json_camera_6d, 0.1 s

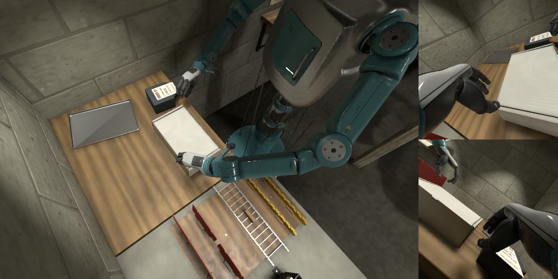R -121 -215 1030, -36 83 43, -53 19 -83, 25, tips 15 26 125, 21 67 125, 4 66 126. L -73 87 823, -21 22 95, 95 29 14, 40, tips 15 -22 124, 21 -88 125, 4 -66 125. Base. Camera 899, 6 -48 -87
{"right": {"position": [-0.121, -0.215, 1.030], "rotation": [0.765, 0.526, -0.371, -0.531, 0.191, -0.826], "gripper": 0.025, "thumb": [0.015, 0.026, 0.125], "index": [0.021, 0.067, 0.125], "middle": [0.004, 0.066, 0.126]}, "left": {"position": [-0.073, 0.087, 0.823], "rotation": [0.250, -0.931, 0.267, 0.946, 0.294, 0.139], "gripper": 0.040, "thumb": [0.015, -0.022, 0.124], "index": [0.021, -0.088, 0.125], "middle": [0.004, -0.066, 0.125]}, "base": [0.000, 0.000, 0.000]}

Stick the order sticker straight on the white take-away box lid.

{"right": {"position": [-0.124, -0.237, 1.045], "rotation": [0.686, 0.638, -0.350, -0.515, 0.086, -0.853], "gripper": 0.025, "thumb": [0.015, 0.026, 0.125], "index": [0.021, 0.066, 0.126], "middle": [0.004, 0.066, 0.126]}, "left": {"position": [-0.073, 0.078, 0.821], "rotation": [0.263, -0.927, 0.269, 0.944, 0.304, 0.124], "gripper": 0.035, "thumb": [0.015, -0.025, 0.124], "index": [0.021, -0.088, 0.125], "middle": [0.004, -0.062, 0.125]}, "base": [0.000, 0.000, 0.000]}
